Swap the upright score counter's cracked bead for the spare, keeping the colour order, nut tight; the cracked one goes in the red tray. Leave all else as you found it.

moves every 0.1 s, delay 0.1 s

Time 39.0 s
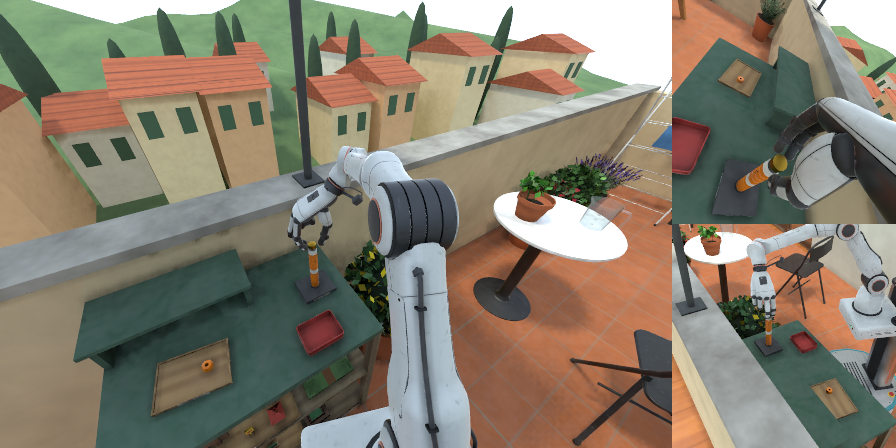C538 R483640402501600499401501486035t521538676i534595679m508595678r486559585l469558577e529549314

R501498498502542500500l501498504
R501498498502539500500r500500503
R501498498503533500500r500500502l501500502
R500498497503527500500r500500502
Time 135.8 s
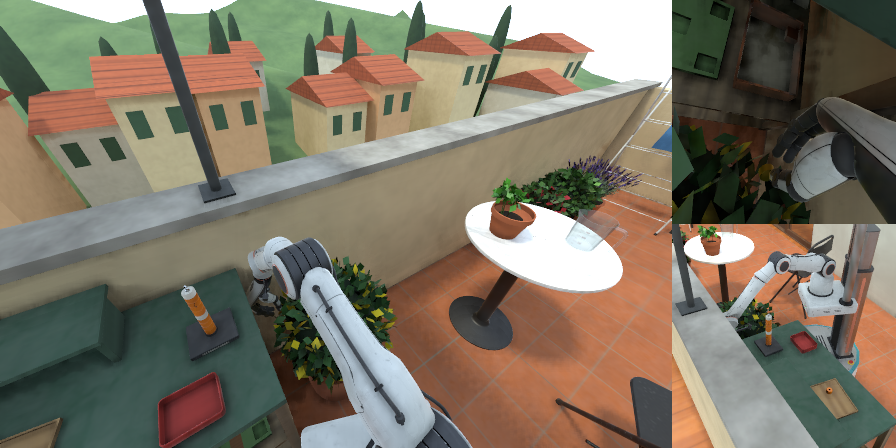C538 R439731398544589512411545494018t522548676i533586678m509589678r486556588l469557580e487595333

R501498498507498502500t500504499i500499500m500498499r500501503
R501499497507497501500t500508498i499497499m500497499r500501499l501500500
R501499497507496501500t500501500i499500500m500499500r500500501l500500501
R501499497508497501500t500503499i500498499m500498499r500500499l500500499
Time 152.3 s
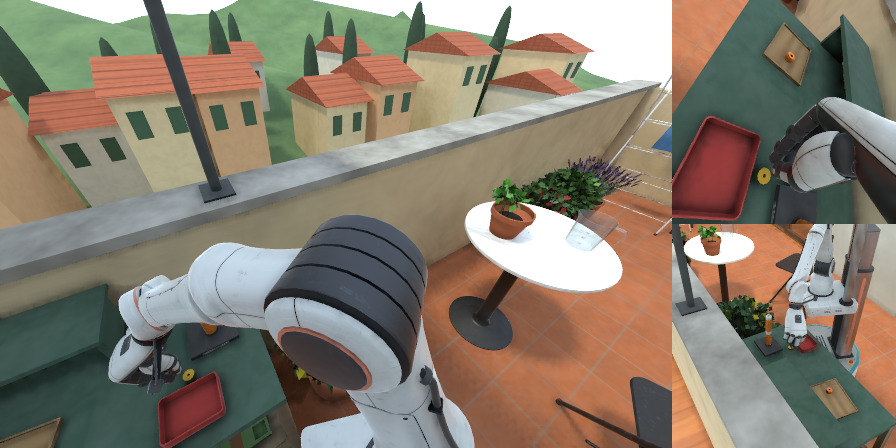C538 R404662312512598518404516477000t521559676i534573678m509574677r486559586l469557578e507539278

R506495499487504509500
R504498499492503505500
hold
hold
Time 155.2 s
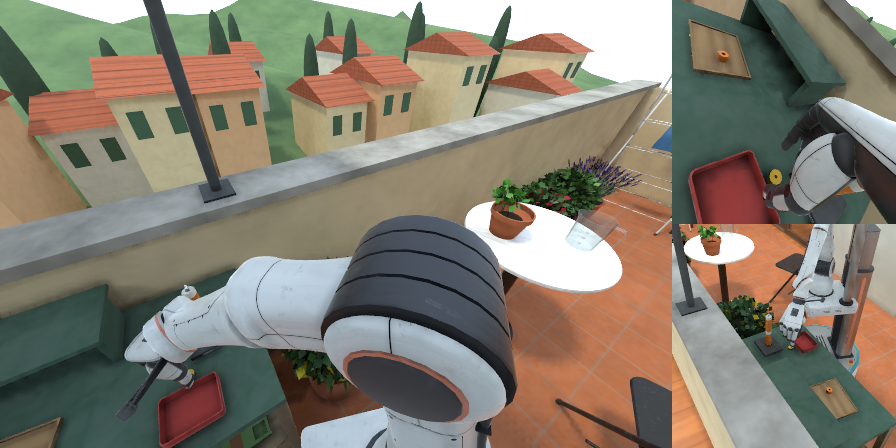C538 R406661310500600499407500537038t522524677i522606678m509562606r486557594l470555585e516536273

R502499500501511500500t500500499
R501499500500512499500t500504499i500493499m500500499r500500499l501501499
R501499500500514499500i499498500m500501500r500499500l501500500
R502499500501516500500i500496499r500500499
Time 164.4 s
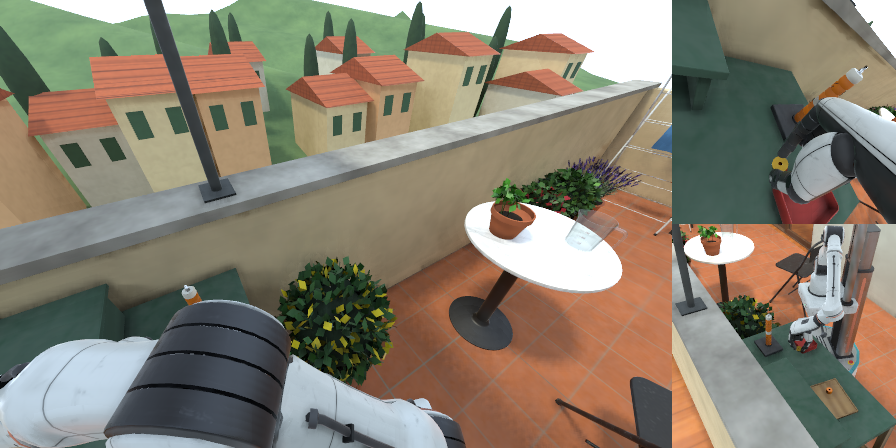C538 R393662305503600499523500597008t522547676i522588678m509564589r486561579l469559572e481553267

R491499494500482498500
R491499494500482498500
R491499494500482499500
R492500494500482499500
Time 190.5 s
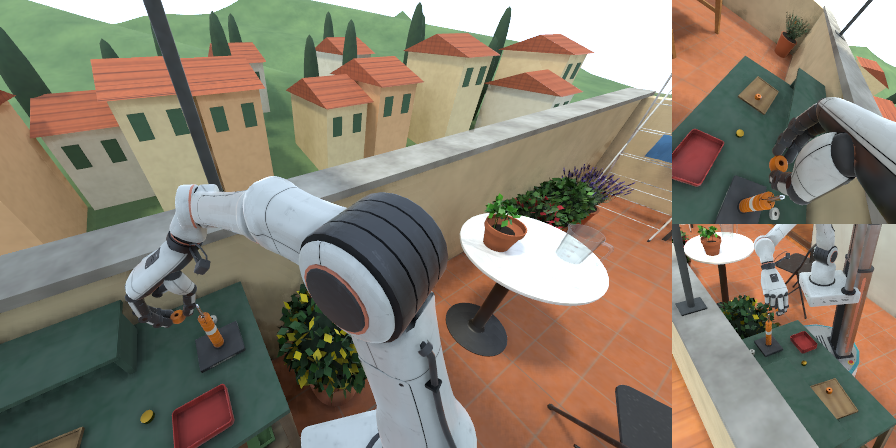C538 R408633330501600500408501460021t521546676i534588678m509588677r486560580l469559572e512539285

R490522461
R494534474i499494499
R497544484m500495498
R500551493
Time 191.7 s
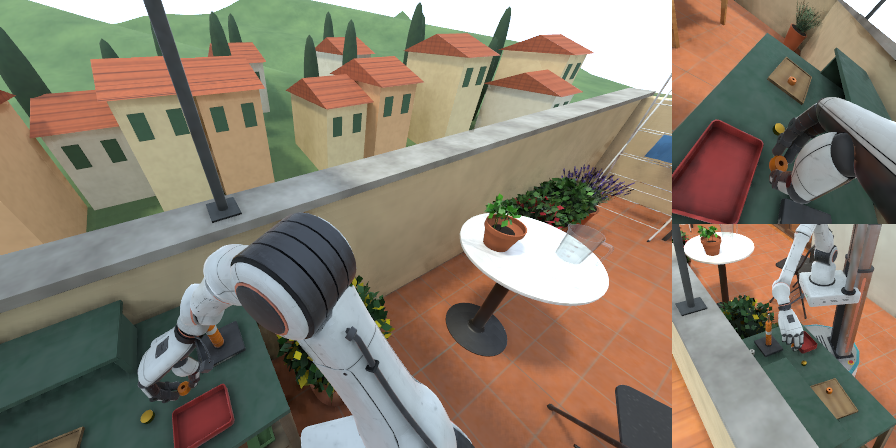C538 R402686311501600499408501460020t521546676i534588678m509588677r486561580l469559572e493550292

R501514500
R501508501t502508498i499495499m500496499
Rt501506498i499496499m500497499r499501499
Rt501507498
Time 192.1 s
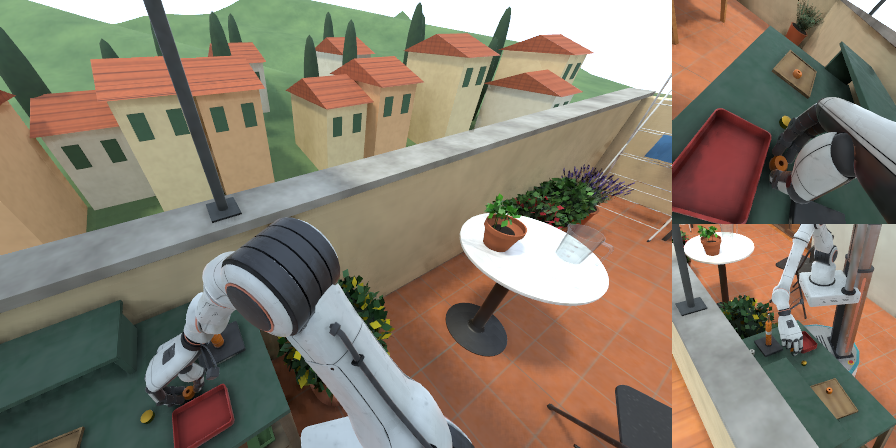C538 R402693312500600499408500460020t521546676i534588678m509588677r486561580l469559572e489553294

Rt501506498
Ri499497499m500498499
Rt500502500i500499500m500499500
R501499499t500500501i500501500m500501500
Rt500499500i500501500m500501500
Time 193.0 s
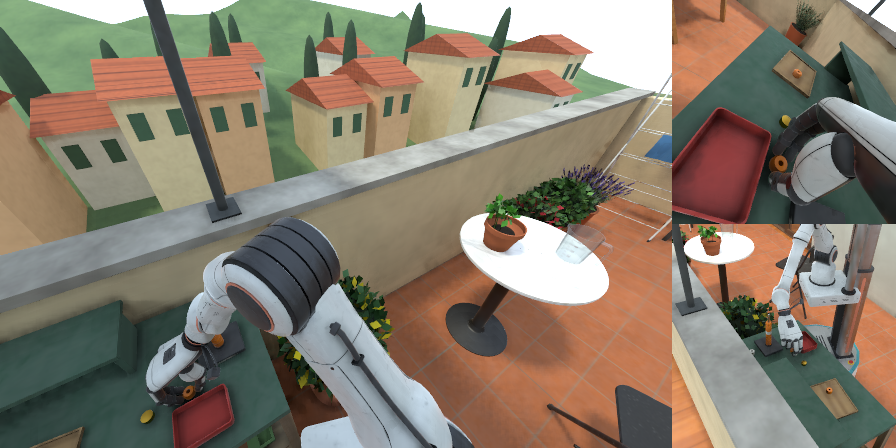C538 R402693312500600500408500460026t521543676i534591678m509591677r485561579l469559572e489552294

R501478499t501495500m500504500r500497508l501497507
R501463500i500502500r500498505l502496507
R500453500r500498509l501498507
R500446500t500499500r500499507l501499505
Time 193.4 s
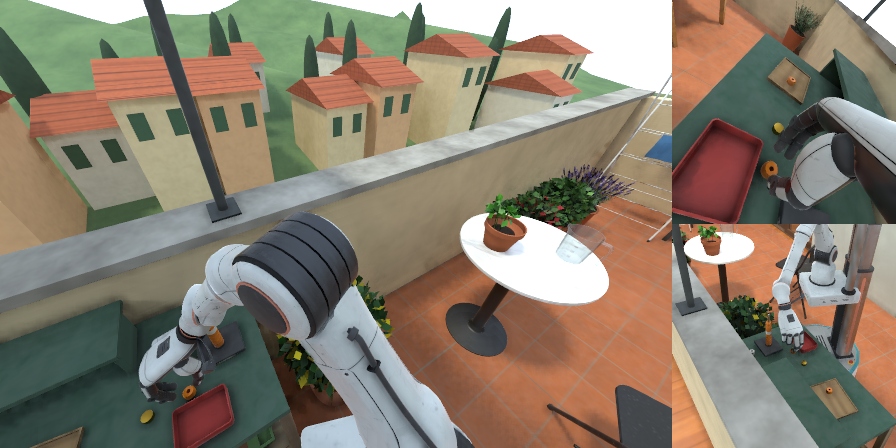C538 R402682312500600500408500460037t521538676i534596678m509596677r485559586l469556579e494549291

R500445501r500499506l500501504
R501444504l501500503
R503446508
R505447517
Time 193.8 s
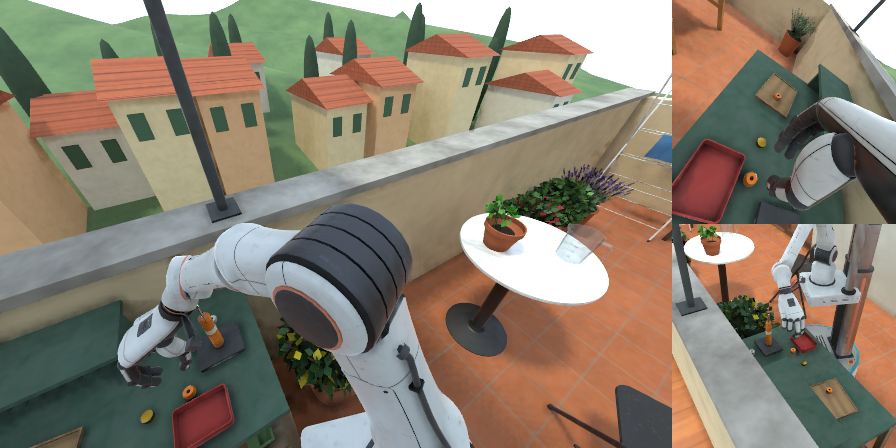C538 R403659313499600500408499460038t521537676i534596678m509596678r486558593l470556584e505541285

R508452525r500500501
R511460534
R513468542
R514478547
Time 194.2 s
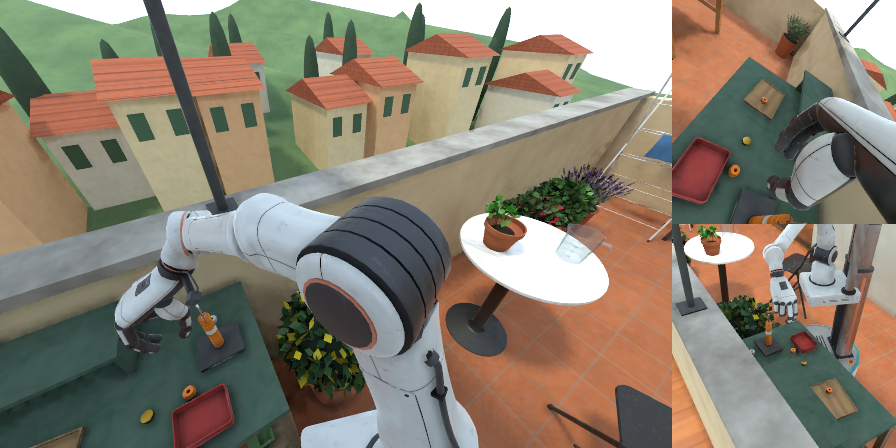C538 R406639325499600500408499460038t521537676i534596678m509596678r486557594l470555584e511539283

R515486547
R513494538
R509497527
R505500513
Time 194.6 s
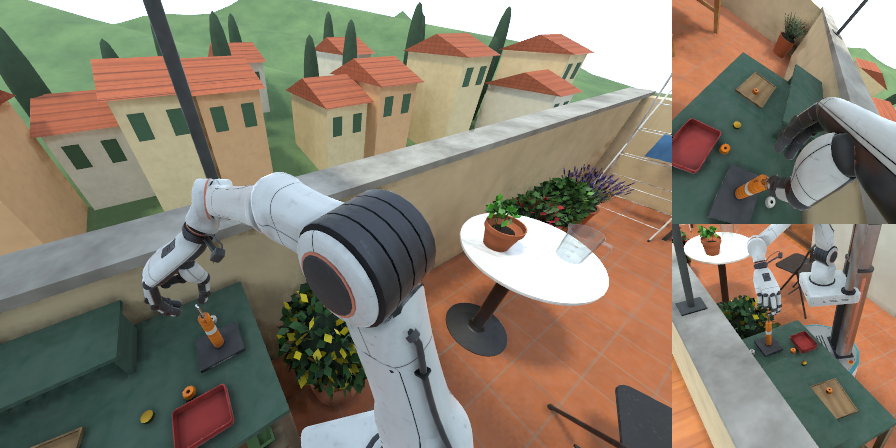C538 R411634342500600499408500460038t521537676i534596678m509596678r486557594l470555584e510541290

R502499505
hold
R501499499
hold
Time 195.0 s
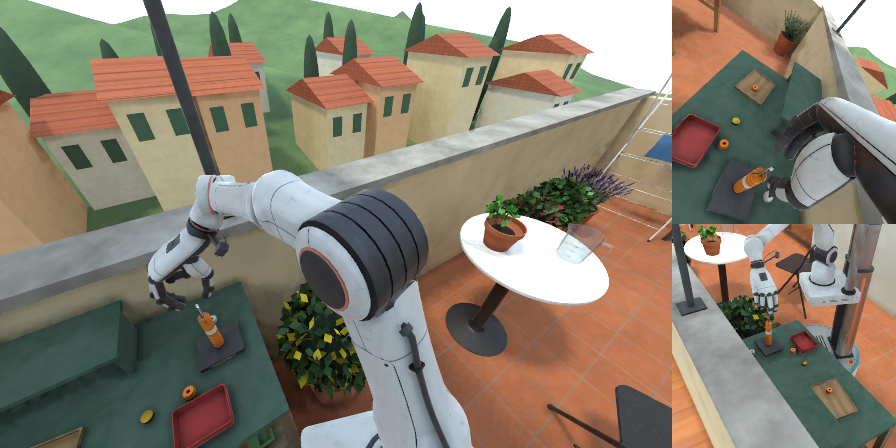C538 R412634345500600500408500460038t521537676i534596678m509596678r486557594l470555584e509542292

hold
R501511500
R501524500
R502536500
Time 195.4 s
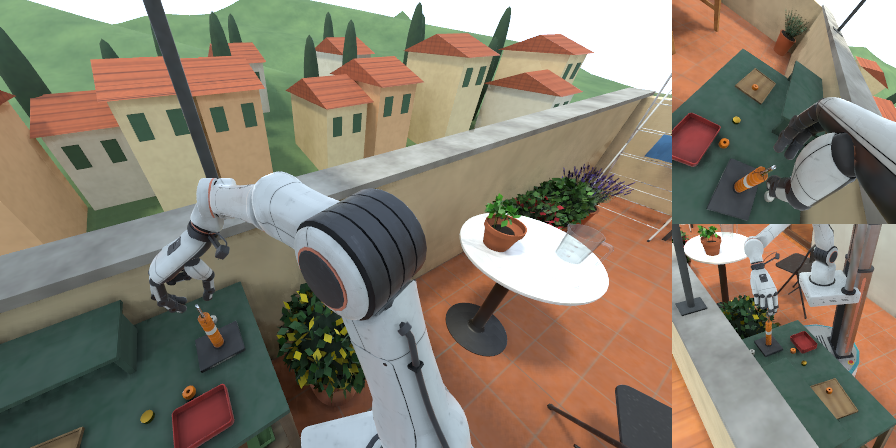C538 R412638345501600500408500460038t521537676i534596678m509596678r486557594l470555584e509542292

R502539499t500502500i500497500m500498500
R502534499t500508500i500491500m500492500
R501524499t500511500i500488500m500489500
R501511499t500510500i500494500m500490500
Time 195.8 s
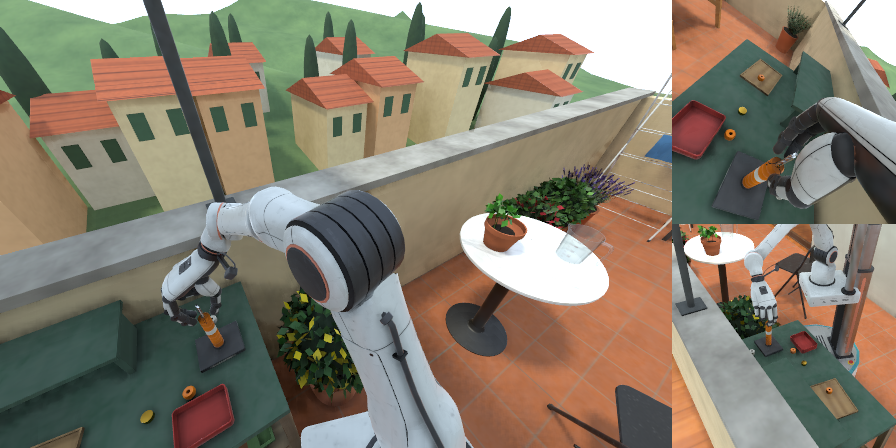C538 R412653344501600499408501460028t521541676i534590678m509591678r486557594l470555584e505545296

R502503499t500503500i500499500m500501500
Rt500502499i499497499m500500499r500500499
Rt501507497i499494498m500497498r500500496l500501497
Rt501510497i499492498m500493498l501500496
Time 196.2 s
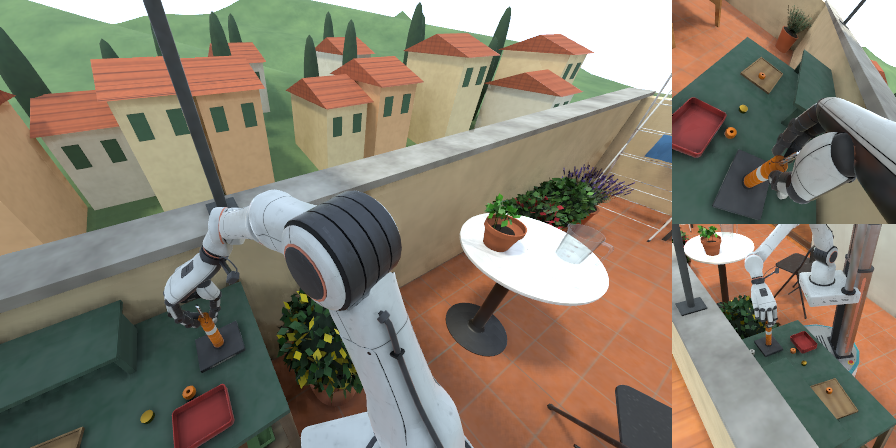C538 R412655345500600500408500460022t521545677i534588679m509589678r486557594l470555584e505545297

R501497500r500500496l501501496
R501487500t501510497r500500496l501501496
R501474500i498493498r500500496
R502459499r500501496l501501497
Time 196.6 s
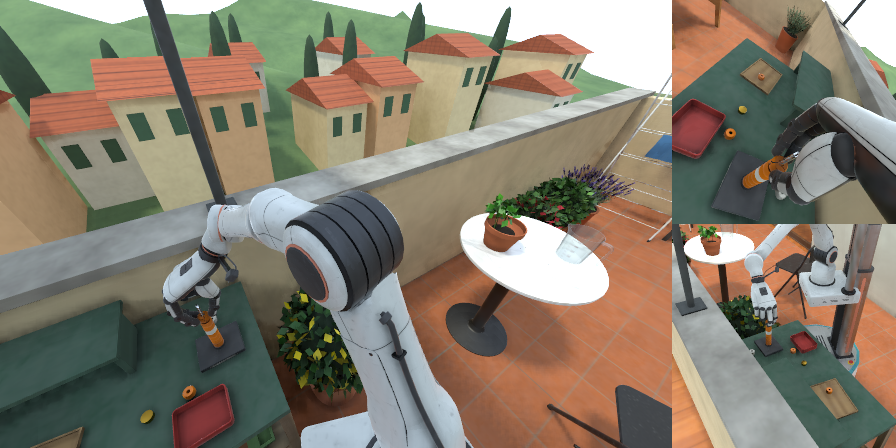C538 R412652344500600500408500460020t521546676i534587678m509588678r486557588l470557579e505545296

R501450499r500501496l500501497
R501447500
R501453498r500501496l500501497
R502468492500499500500
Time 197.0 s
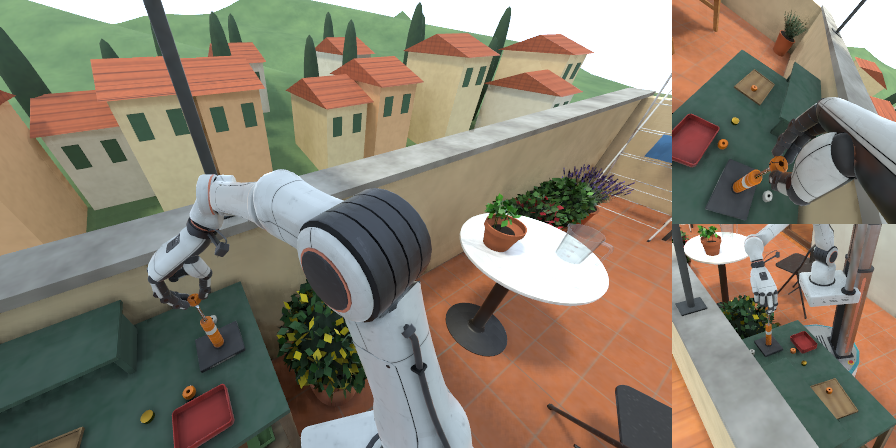C538 R412631345500600500408500460020t521545676i534586678m509587678r486558584l469558575e510542292

R503482482r500501497l500501497
R506493468499498499500
R508498455r499502498
R509501446500498500500
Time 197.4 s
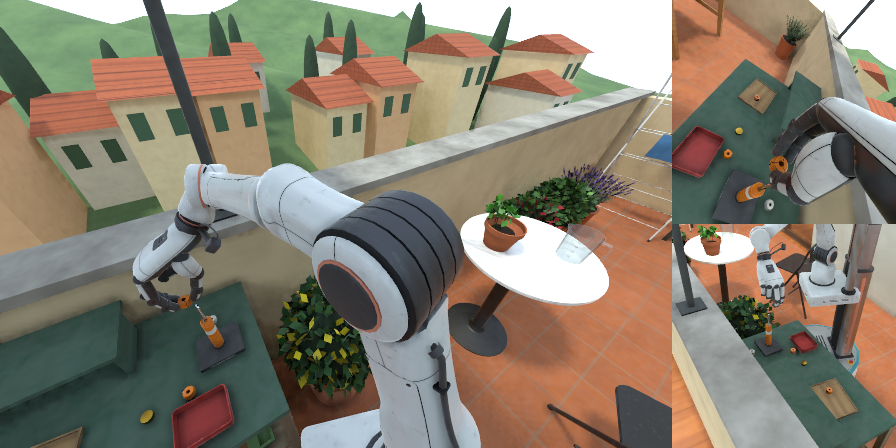C538 R414625334500600500409500459020t521545676i534586678m509587678r486559580l469559572e514539286

R510502444500498500500
R510508446500497500500
R509517450
R507530457499498500500
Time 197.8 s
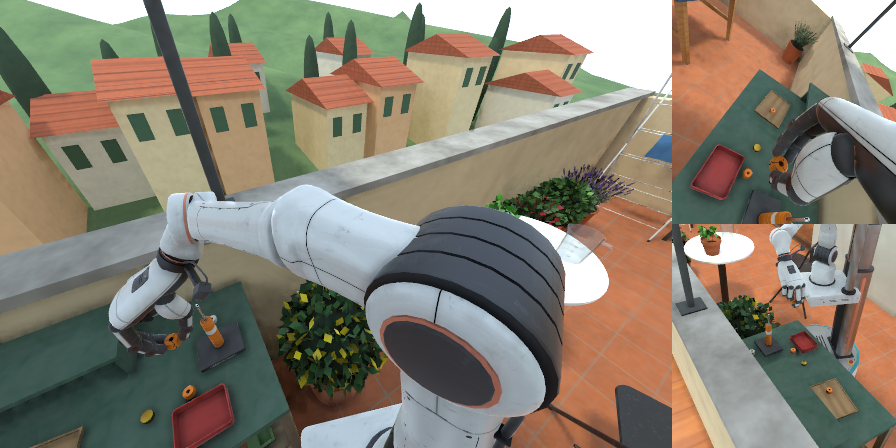C538 R417628311500600501410501456020t521545676i534586678m509587678r485560580l469559572e524535274

R506540468
R505550480
R503554491
R502557497
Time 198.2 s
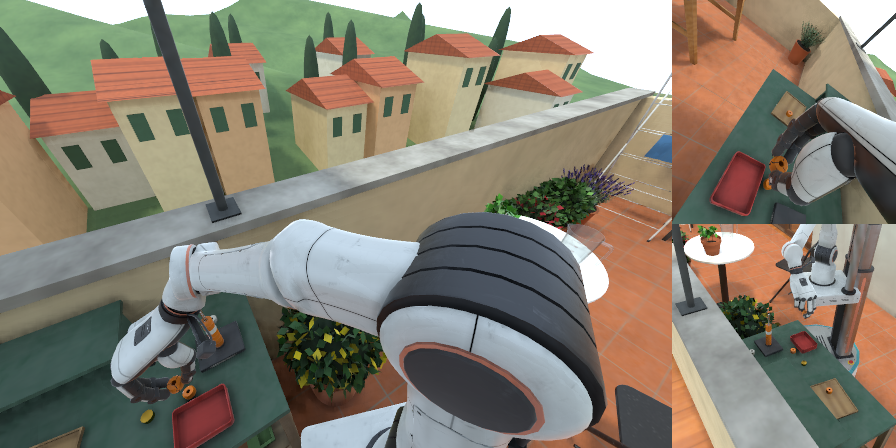C538 R419647299501600501411501454020t521545676i534586678m509587678r485560580l469559572e525534271

R502556500
R502554501
R501551502500500501500
R501539502
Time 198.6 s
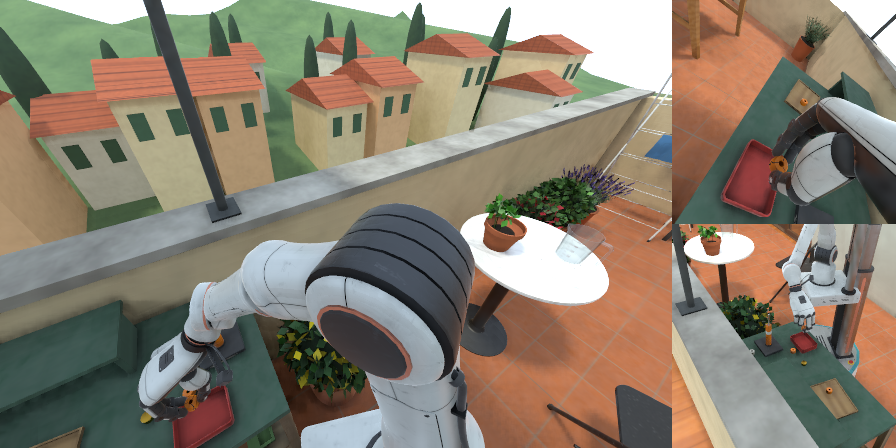C538 R419671298501600500411501454020t521545676i534586678m509587678r485560580l469559572e514537278

R501526501
R501511501
hold
hold
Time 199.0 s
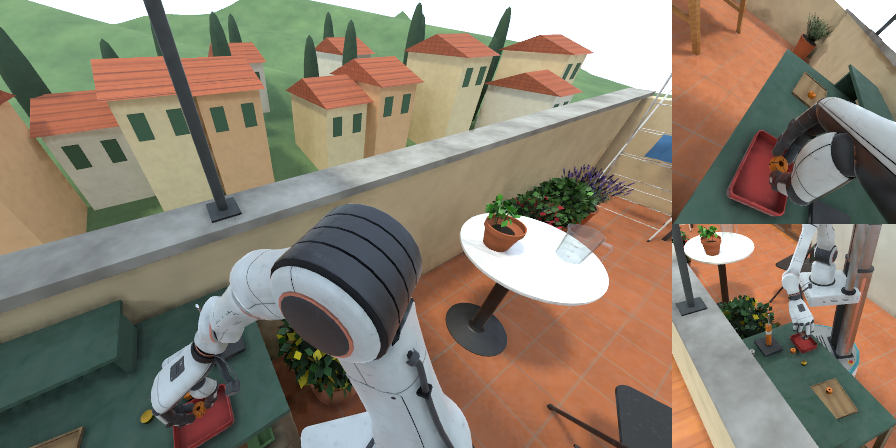C538 R419680299501600500411500454020t521545676i534586678m509587678r485560580l469559572e506541283

hold
hold
hold
R500507498
R499515496
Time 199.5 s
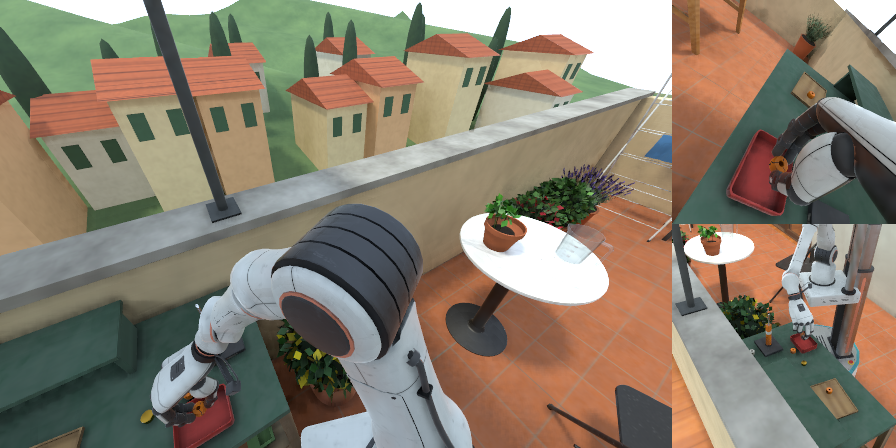C538 R419681299500600500411500454020t521545676i534586678m509587678r485560580l469559572e506540283

R500520497
R500521499
R501518499
R501514499
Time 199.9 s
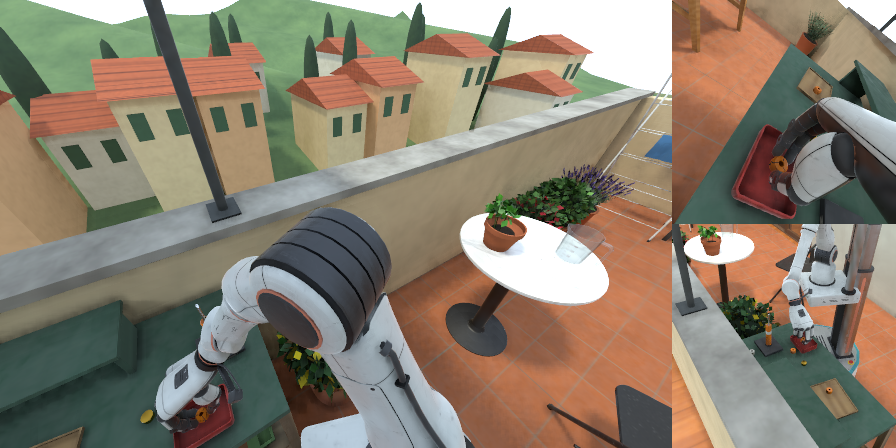C538 R419690298501600500411500454020t521545676i534586678m509587678r485560580l469559572e501543286

R501506500
hold
R501499500
hold
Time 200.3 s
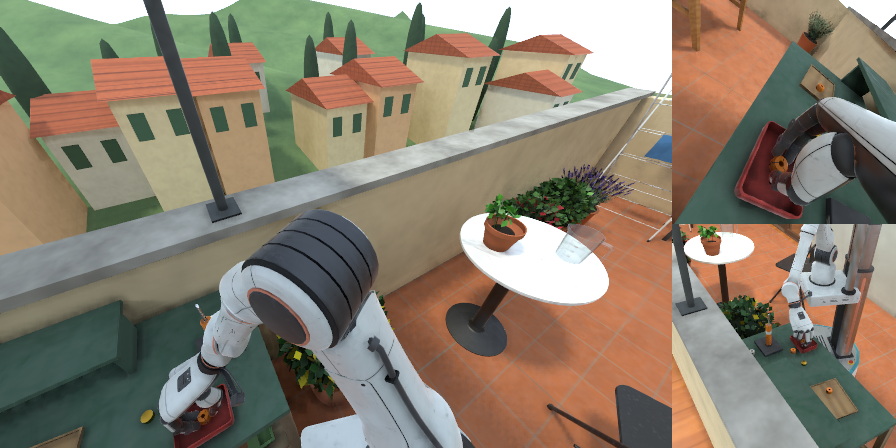C538 R419692298500600500411500454020t521545676i534586678m509587678r485560580l469559572e498545287

Rt502508498i499495498m500496498
R501498500t500503499i500498499m500499499
Rt500499500i500501500m500501500
Rt500499500i500502500m500502500
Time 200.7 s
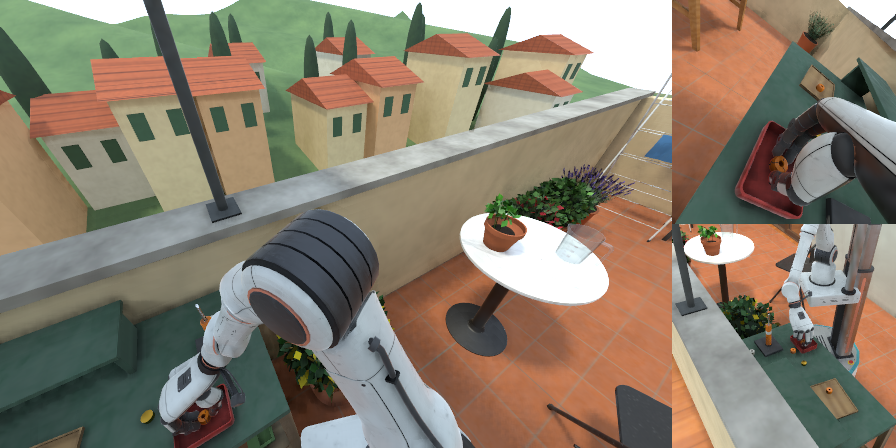C538 R419692298500600500411500454021t521544676i534587678m509587677r485560580l469559572e498545287

Rt500498500i500502500m500502500
Rt500498500i500502500m500503500
R501497500t500496500i500503500m500504500
R501488500t500498500i500505500r500499502l501498503
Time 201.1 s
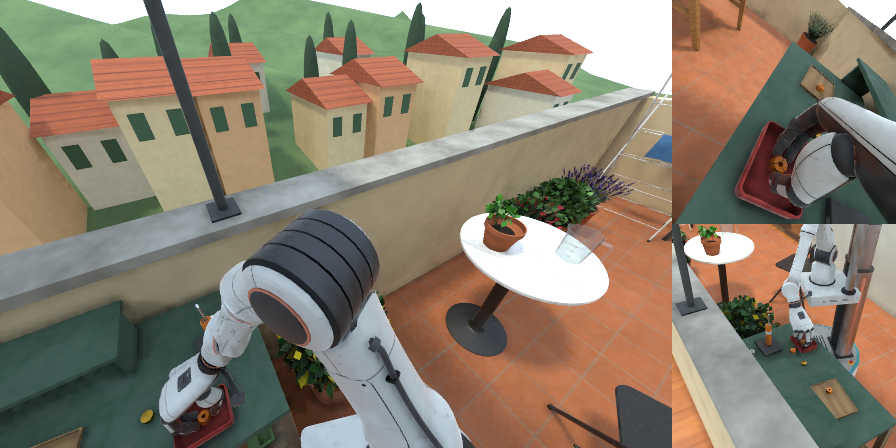C538 R419692298500600500411500454027t521542676i534589678m509591678r485560580l469559572e498545287

R500478500r500499505l500498505
R499471499r501496507l501496506
R495470498t500497501i500503500m500503501r501498508l500498507
R486478495r500500506l501500505
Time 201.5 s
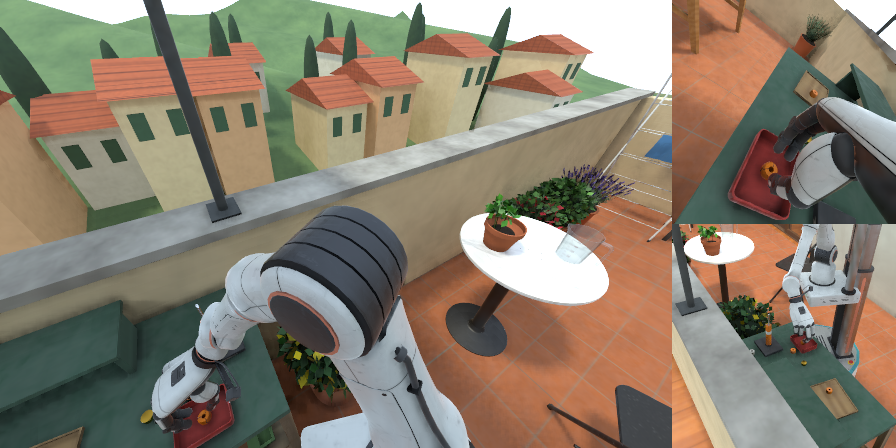C538 R418682297500600500411500454032t521540676i534594678m509593678r486557586l469556578e504542284

R476488492m500503500r499501505l501501504
R464497488r499500503
R454499485r500500503l500500502
R450499484r500499502l500500502
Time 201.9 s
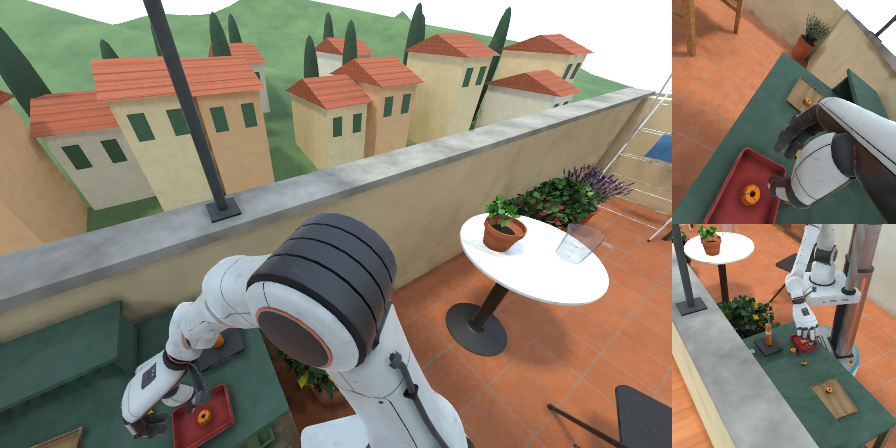C538 R405678293501600500411501454038t521537677i534596678m509596678r486558592l470556583e501542282

R449498483
R450499483
R450499484
R449499484
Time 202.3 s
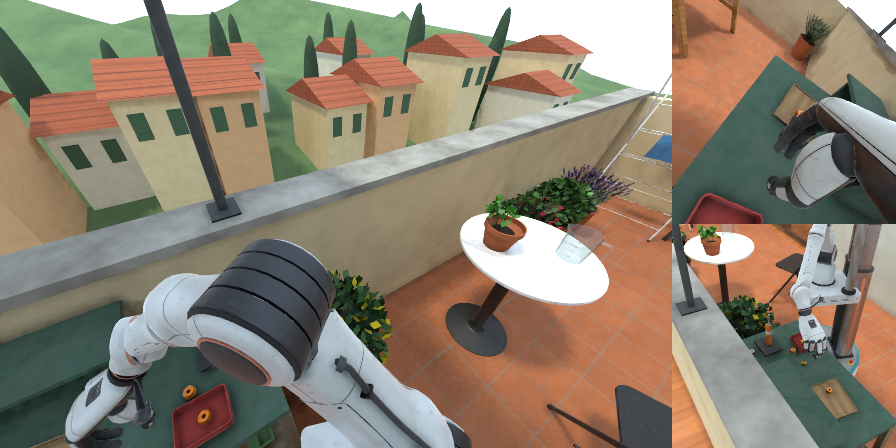C538 R383678286502600500411502454038t521537677i534596678m509597678r486557594l469556584e488549281

R449499484
R449498484
R449498483
R450499483
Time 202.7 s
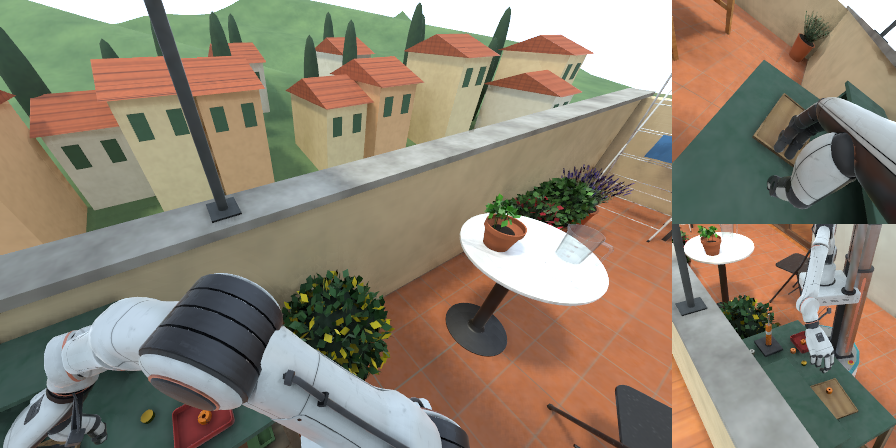C538 R361678279502600500411502454038t521537677i534596678m509597678r486557594l469556584e475559280

R452500484
R461503487
R472507491
R485512495
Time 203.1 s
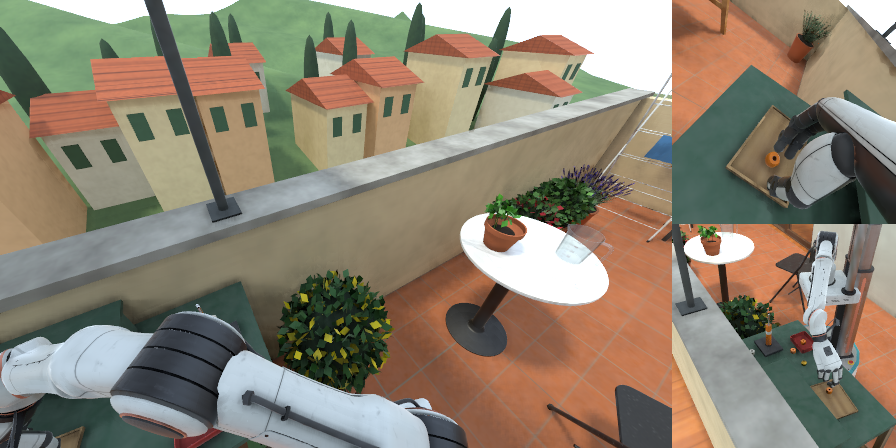C538 R343679273502600500411502454038t521537677i534596678m509597678r486557594l469556584e464573278

R493514498
R499509500
hold
R501499501
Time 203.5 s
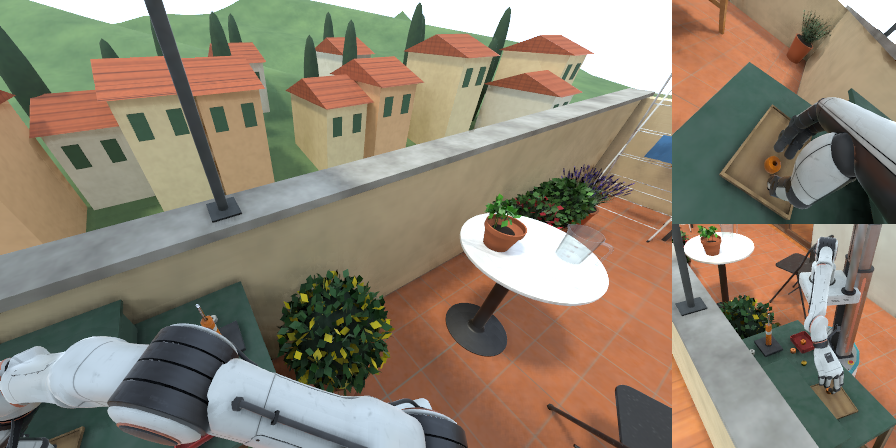C538 R340684272501600500411501454038t521537677i534596678m509597678r486557594l469556584e460579277

hold
hold
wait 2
R501498501
hold
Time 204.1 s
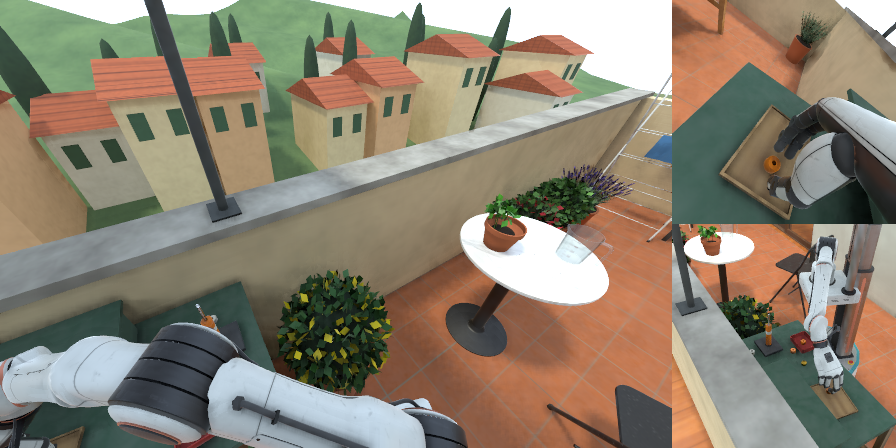C538 R339684272500600500411500454038t521537677i534596678m509597678r486557594l469556584e460578277

hold
hold
R497501497
R494505496
